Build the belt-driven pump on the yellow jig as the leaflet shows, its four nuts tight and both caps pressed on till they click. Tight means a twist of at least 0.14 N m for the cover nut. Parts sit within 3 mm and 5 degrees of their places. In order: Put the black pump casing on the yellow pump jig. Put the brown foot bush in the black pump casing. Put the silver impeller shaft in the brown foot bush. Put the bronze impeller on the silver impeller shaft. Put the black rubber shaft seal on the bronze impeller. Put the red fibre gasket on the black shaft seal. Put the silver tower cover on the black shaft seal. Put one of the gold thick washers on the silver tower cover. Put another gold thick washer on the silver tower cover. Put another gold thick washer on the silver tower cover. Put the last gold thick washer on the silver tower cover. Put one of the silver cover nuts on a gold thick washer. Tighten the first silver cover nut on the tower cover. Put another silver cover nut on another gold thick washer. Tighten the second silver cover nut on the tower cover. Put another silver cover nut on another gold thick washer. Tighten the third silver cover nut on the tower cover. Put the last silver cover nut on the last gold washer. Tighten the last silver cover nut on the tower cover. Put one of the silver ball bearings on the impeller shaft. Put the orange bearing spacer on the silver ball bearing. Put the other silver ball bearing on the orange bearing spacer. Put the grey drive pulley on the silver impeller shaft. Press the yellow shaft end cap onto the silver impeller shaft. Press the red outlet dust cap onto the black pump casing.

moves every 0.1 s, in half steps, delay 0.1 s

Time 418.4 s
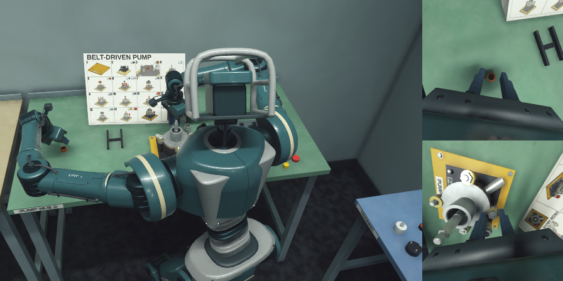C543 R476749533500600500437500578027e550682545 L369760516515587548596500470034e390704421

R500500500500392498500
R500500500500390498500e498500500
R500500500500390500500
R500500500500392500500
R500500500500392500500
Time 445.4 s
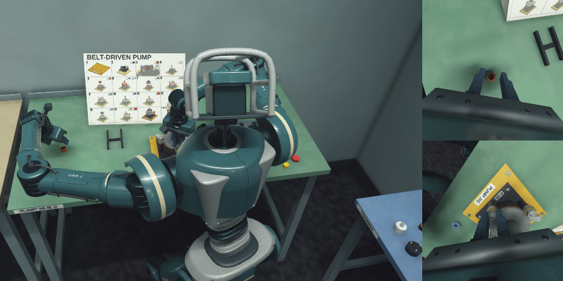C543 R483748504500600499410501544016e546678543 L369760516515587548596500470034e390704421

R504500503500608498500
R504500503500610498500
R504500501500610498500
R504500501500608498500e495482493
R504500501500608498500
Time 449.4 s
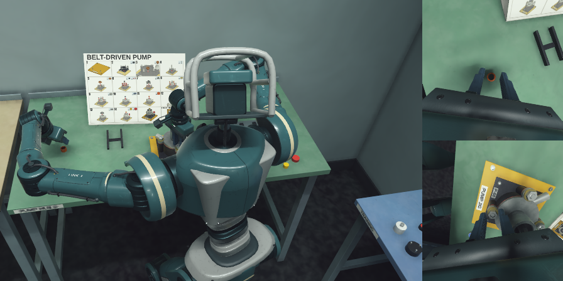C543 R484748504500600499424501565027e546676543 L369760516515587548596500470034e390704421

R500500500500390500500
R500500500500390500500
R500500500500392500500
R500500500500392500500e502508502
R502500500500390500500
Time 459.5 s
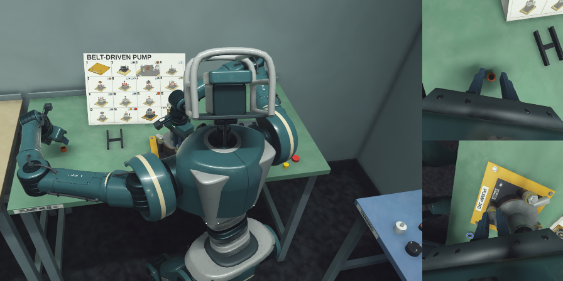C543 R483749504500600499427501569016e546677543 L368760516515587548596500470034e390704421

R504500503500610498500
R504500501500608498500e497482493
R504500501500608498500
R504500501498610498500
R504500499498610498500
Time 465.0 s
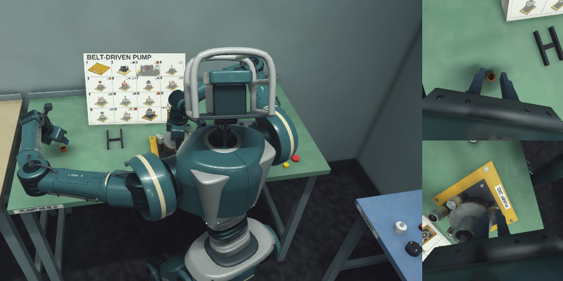C543 R484749504501600499497499400016e547683544 L369760516515587548596500470034e390704421

hold
R500500500500516500500
R500500500500556500500
R500500500500590500500e500490498
R500500500500604500500
R500500502500606500500
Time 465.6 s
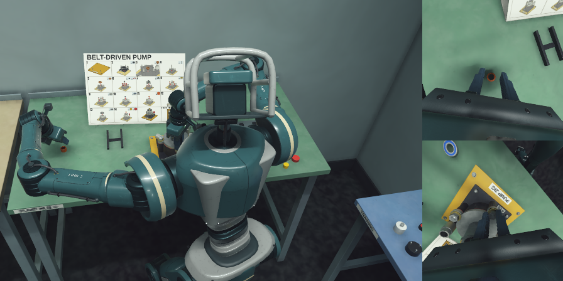C543 R483749504501600499452500412016e546682544 L369760516515587548596500470034e390704421

R500500502500606500500
R500500502500604500500e500488498
R502500502500606500500
R502500502500606498500
R502500502500606498500e500486498
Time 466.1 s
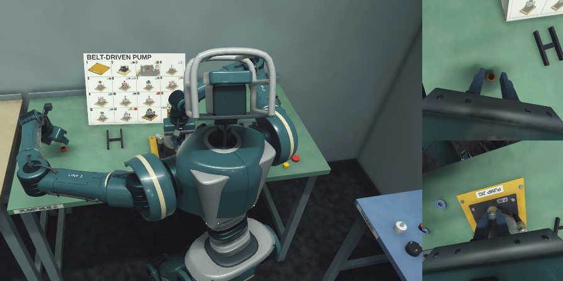C543 R483749504500600499400500490016e546680544 L368760516515587548596500470034e390704421

R502500502500604498500
R502500502500604498500
R502500502500606498500
R504500503500606498500e499484496
R504500503500606498500
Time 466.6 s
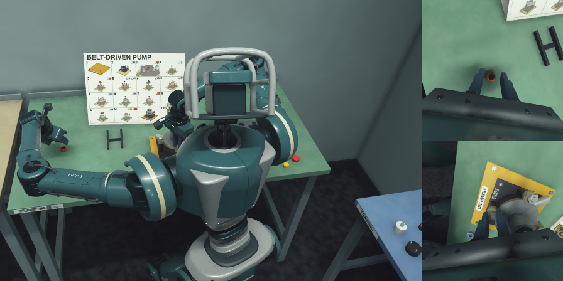C543 R483749504500600499428501570016e546678543 L368760516515587548596500470034e390704421

R504500501500606498500
R504500501500606498500
R504500501500606498500e497482493
R504500501500604498500
R504500501500604498500
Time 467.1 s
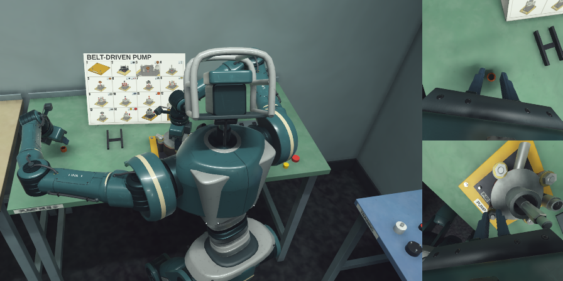C543 R483749504499600499527501596016e546674542 L369760516515587548596500470034e390704421

R504500499498606498500
R502500498498606498500e495482493
R502500498498604498500
R502500498498604498500
R502500498498600498500
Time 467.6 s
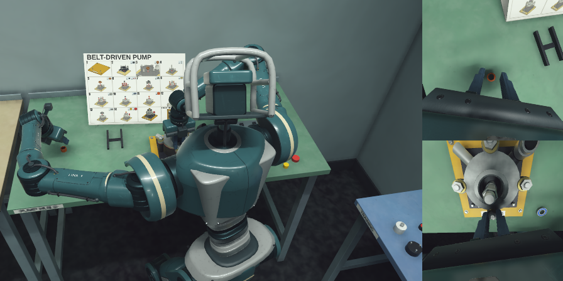C543 R483749504500600500595500532016e545670541 L369760516515587548596500470034e390704421

R502500498498586498500
R500500498500570498500e495482493
R500500498500550498500
R500500498500532500500
R500500498498516500500
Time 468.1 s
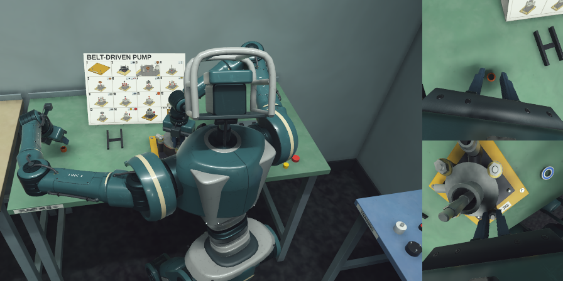C543 R484749504501600500595499469016e544666539 L369760516515587548596500470034e390704421

hold
hold
R500500498500502500511
hold
hold
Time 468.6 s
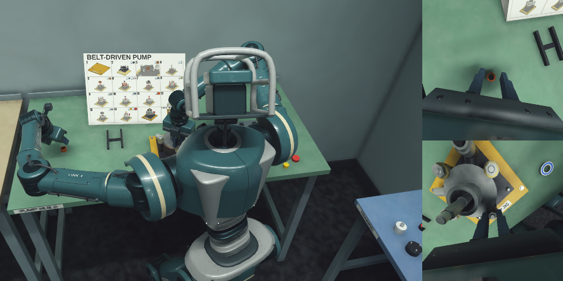C543 R484749504500600500594500465023e544666539 L369760516515587548596500470034e390704421

hold
R500496500
R500484500
R502474500498490500500
R508470501498472502500
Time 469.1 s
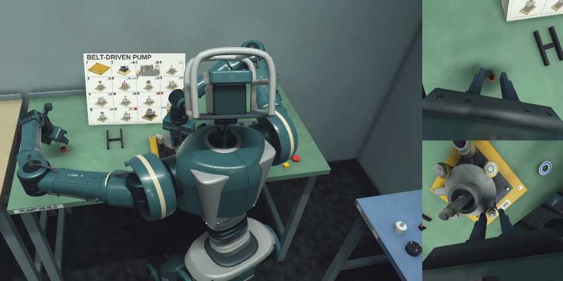C543 R484748504500600500594499465028e545665539 L369760516515587548596500470034e390704421

R520472501498452502500
R535482499495434503500
R545492498495424503516
R547502499495422505500
R544506500495422505500
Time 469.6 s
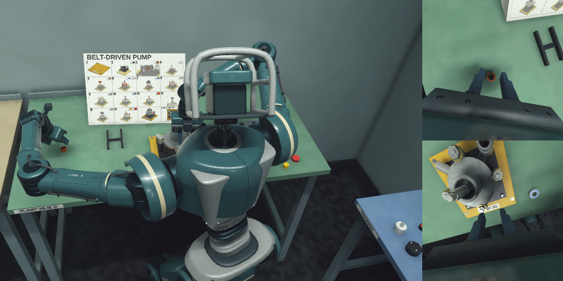C543 R490742504499600496599501511033e554666541 L369760516515587548596500470034e390704421

R542508500495424505500e549518507
R540508500497422508500
R540508500497422510500
R540510500497422510500
R538508499497422510500
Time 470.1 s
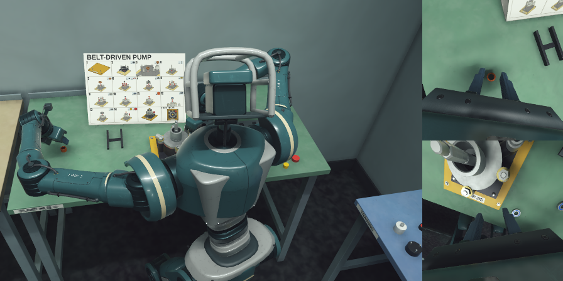C543 R502744504497599490567509574044e569673543 L369760516515587548596500470034e390704421

R538508499499422510500
R538508499499422510500
R538508499498422512500e552518491
R538510499498424514500e554518488
R538512499498422514500e554524488
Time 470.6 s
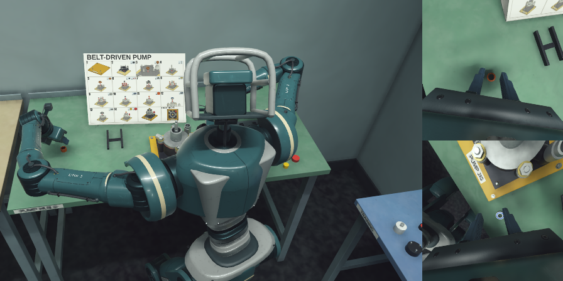C543 R513746504495599485493515599044e582680542 L369760516515587548596500470034e390704421

R538516499498422514500e553524485
R536522499498424516500
R533528499500424516500
R526534500500424516500
R518538501500432516500
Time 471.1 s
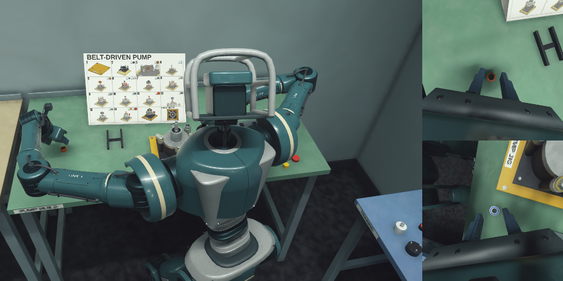C543 R522751504494598479434511574044e596687538 L369760516515587548596500470034e390704421

R512538500500442514500
R508534499500454512500e505508497
R504526499501466508500e500506500
R502516500501480506500e502506498
R500508500499488504500
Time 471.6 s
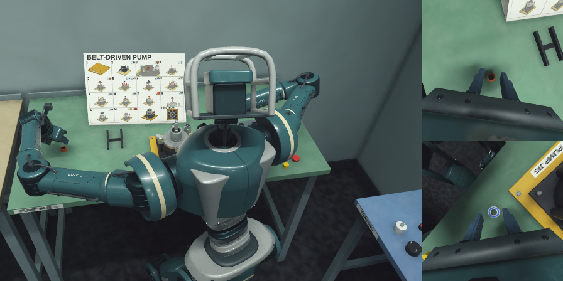C543 R525760503493597476406501534044e600691537 L369760516515587548596500470034e390704421

hold
hold
R500502500
hold
R500500500
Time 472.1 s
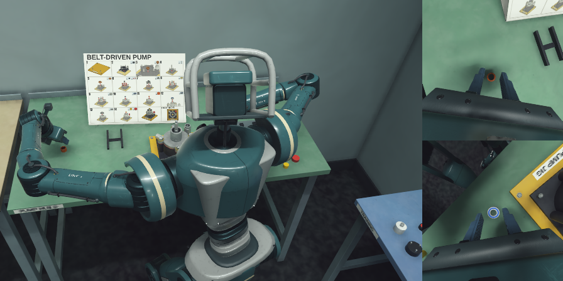C543 R525761503492597475404500529044e600692537 L369760516515587548596500470034e390704421

hold
R500502500
R500508500
R500516498
R500524498
R500528500
R500526500
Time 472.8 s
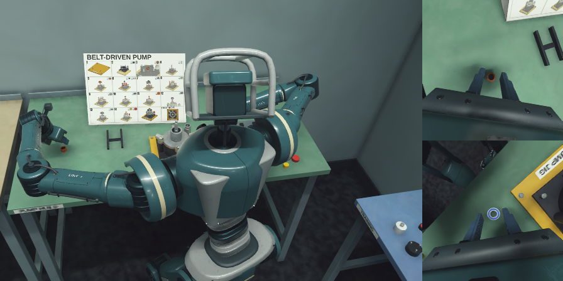C543 R525764503492597475404500529044e599693537 L369760516515587548596500470034e390704421

R500520500
R500514500
hold
R500502500
R500500500500500498478
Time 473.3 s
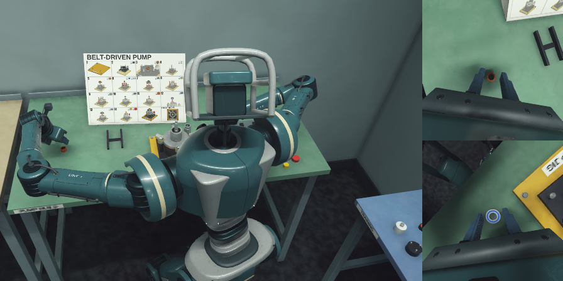C543 R525769503492597475404500529044e599695537 L369760516515587548596500470034e390704421

hold
R500500500
hold
hold
hold
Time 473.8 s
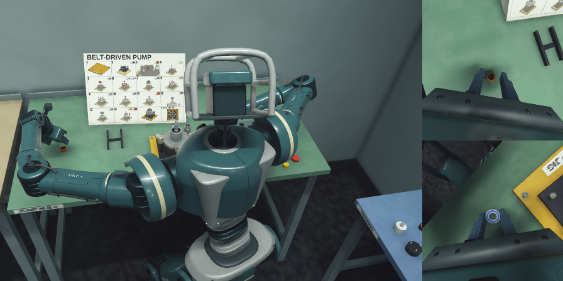C543 R525769503493597475404501529031e598695538 L369760516515587548596500470034e390704421

R500490500
R500476500
R498454500
R496434501
R485412504e500462500
R473398508500498502500e485452504
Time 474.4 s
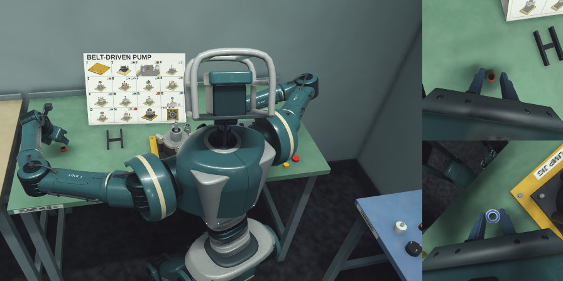C543 R524762503493597475404501529031e599692537 L369760516515587548596500470034e390704421

R452400513
R432412521
R413426528
R403438530
R398444532e405462517
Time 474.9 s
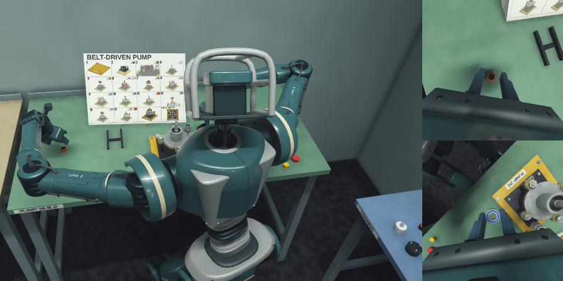C543 R510736508493597475404500528031e587680541 L369760516515587548596500470034e390704421

R400448532e408466509
R411454530e419476504
R422466525e429482500
R439488519
R458508514
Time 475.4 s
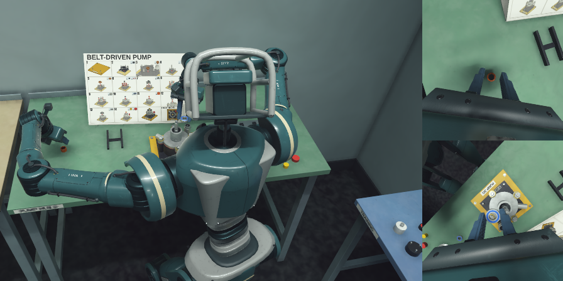C543 R485723516493597475404500528031e563672543 L369760516515587548596500470034e390704421

R477514509
R491512505
hold
hold
hold
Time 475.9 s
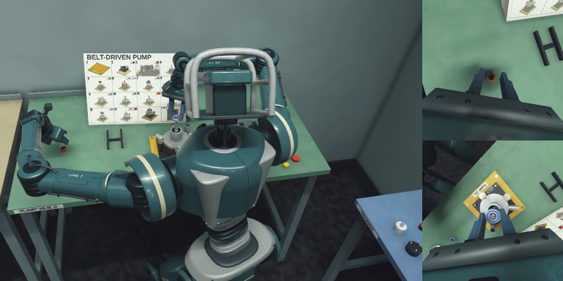C543 R479725518493597476404500528031e558673544 L369760516515587548596500470034e390704421

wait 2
R500502500 L500506500
R502506500 L502514498
R502506502500500498500 L502524498
R500504502 L500528498
R500504500 L500528498
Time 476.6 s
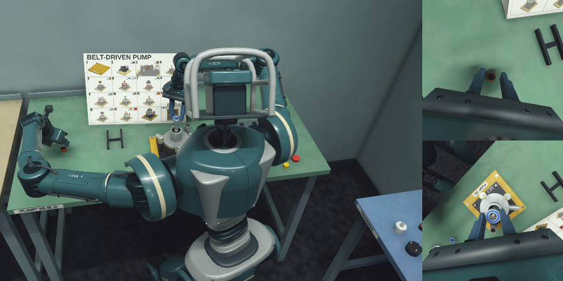C543 R480726518493597476404500529031e558674544 L369763516515587548596500470034e390705421

R500508500 L500522498
R500512500 L500514500
R500516500 L500508502500500500478
R500520500
R500524500
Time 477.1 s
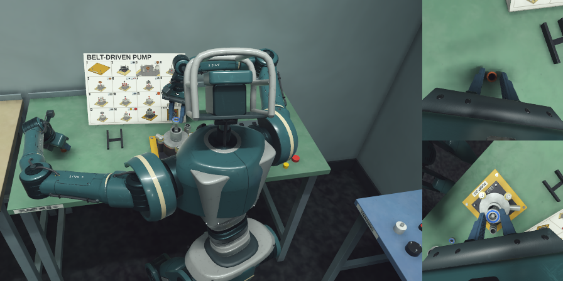C543 R479729518494597476404501528031e558675544 L369768516515587548595500470030e390707422

R500524500
R500524500
R500524500
R500524500 L500502498500500500491
R500522500
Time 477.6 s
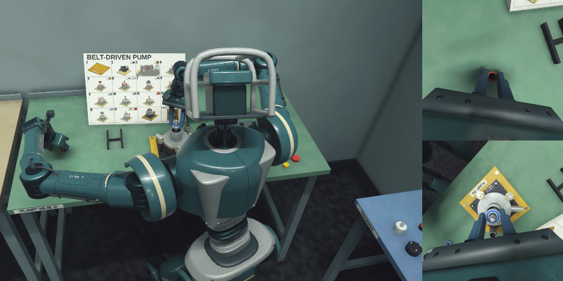C543 R479735518493597476404501528031e557678545 L369768516515587548595500470020e390707422

R500518500
R500512500
R500508500500500500510
R500504500
R500502500
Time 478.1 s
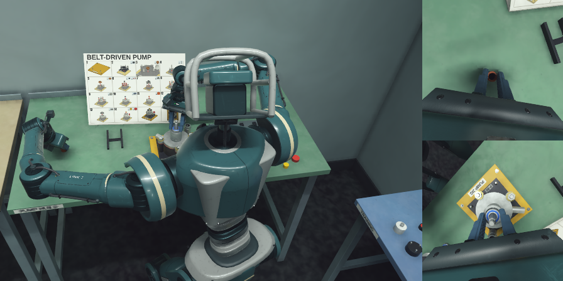C543 R479739518493597476404501528032e557680545 L369768516515587548595500470020e390707421

hold
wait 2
R500490500 L500490500
R500474500500502498500 L502476500
R504448501501514496500e505466493 L518454503500504502500
R516428502501528492503e516454490 L540442502498512502500
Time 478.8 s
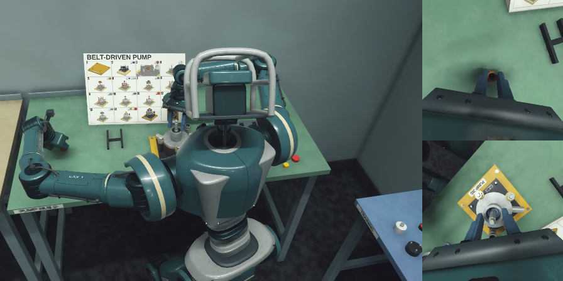C543 R480738518494597476404501529041e557679545 L369767516515587548595500470020e390706421

R549428509504546488500e548454489 L574438503496520501500
R585446516504560484500e581460485 L600440504495526503500
R606490521504568484500 L617446505495530503500
R616530523506574485500 L622452505496532501500
R618552525506576485500 L624456506496534501500
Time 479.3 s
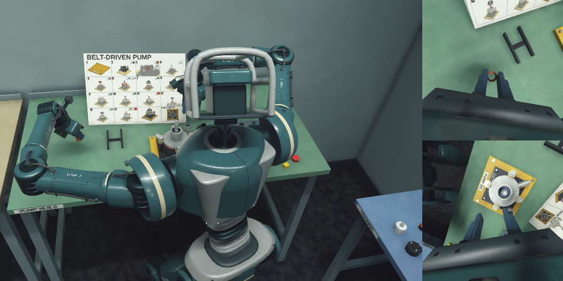C543 R495724521495598482427509568044e573669542 L390751517521589542588502453020e389700419

R616556525506578485500 L625456504496536501500
R618558523506580485500 L625456504496536499500
R616558523508580487500e606544453 L625456504496536497500e510478544
R616560523510578489500e608552441 L625456504498538498500e513476550
R610562522509572491500 L623456503500536498500
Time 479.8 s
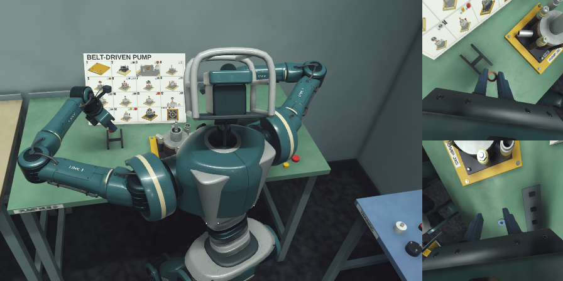C543 R523737527497599490485509598044e603679533 L420740518531590531571500430020e390695428

R594568518507564493500 L622456505501536496500
R575572515507554495500 L622456505501536496500
R549568509505540495500 L625456504501534494500
R527558506505528497500 L621460503503530494500
R512540504504518499500 L611468504503526494500
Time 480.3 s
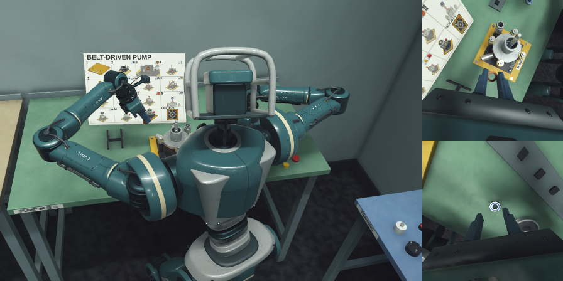C543 R548756532499600498545502589044e622693518 L456727519542589518541499409020e397690444

R504522503502510498500 L598478504503522496500
R500510500 L578490503503516496500
R500502500500500500500 L556504504503512496500e522496527
L532510503e512498514
L512510502500504498500e505506507
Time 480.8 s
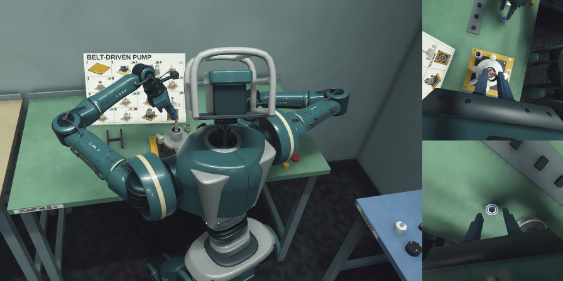C543 R550762532501600500553500585044e623694517 L479722520548587512524500403020e406688457

L502506500
L498504500500500500500
hold
L500500500
hold
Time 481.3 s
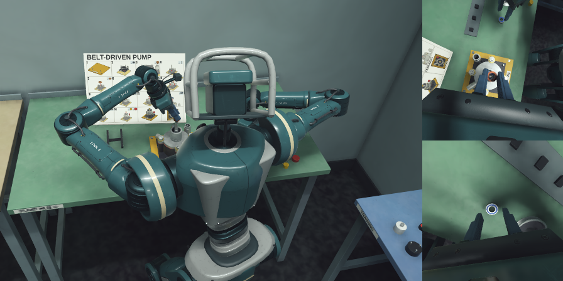C543 R550762532500600500553500585044e623694517 L482724520549587511522500402020e406689457

hold
R498506500 L500500502
R498514500 L498502502
R500524500 L498504502
R500528498 L498504502
R500526500 L500504502
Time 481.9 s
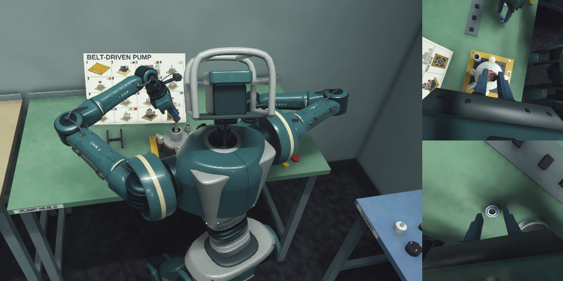C543 R550765532500600500553500585044e622694518 L481724520549587511522500402020e406689458

R500522500 L500508502
R500514500 L500514500
R500508500500500500477 L500518500
R500504500 L500520500
L500524500
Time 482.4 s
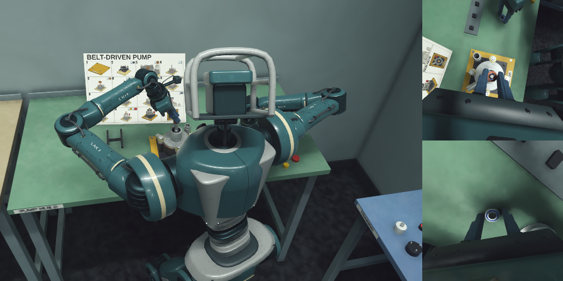C543 R550769532500600500553500585041e621695519 L481727520549587511522500402020e406691458

L500526500
L500526500
L500524500
L500524500
L500522500
